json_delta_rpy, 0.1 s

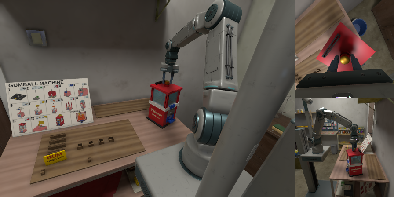R 562 -158 300, 0 0 -100, -49 -87 0, 38. Base. Camera -167 377 615, 78 -43 -45, -44 -89 9

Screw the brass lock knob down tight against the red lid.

{"arm": {"position": {"x": -0.2, "y": -0.3, "z": 0.0}, "rotation": {"roll": 0.0, "pitch": 0.0, "yaw": 2.2}, "grip": 0.19}}
